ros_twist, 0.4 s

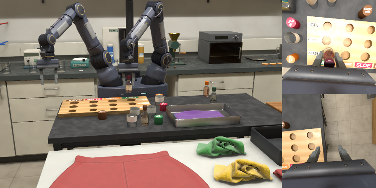R 404 -485 171, 25 0 -97, -1 -100 0, 59. L 355 -54 129, 17 0 -99, -1 -100 0, 38. Base. Camera 2005 -222 550, -95 14 -28, 14 99 -1

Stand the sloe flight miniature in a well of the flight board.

right_twist: {linear: {x: 0.000, y: -0.001, z: -0.001}, angular: {x: 0.00, y: 0.00, z: 0.00}}
right_gripper: {position: 0.059}
left_twist: {linear: {x: 0.091, y: -0.178, z: -0.013}, angular: {x: 0.00, y: 0.00, z: 0.00}}
left_gripper: {position: 0.035}
cmd_vel: {linear: {x: 0.000, y: 0.000}, angular: {z: 0.000}}
